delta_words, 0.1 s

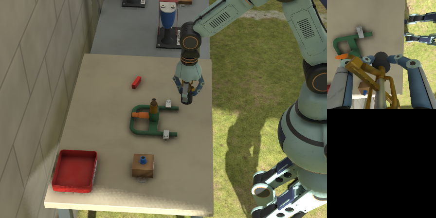R 104 1279 1457, 0 100 -1, 74 0 -67, 35, tips 0 -26 145, 22 12 145, -23 12 145. Base. Camera 2265, 1 68 73, 100 -1 0

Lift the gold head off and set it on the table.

R right 5 down 49 tipaway 0 close 15t500521490i473486484m526483484 B500500500
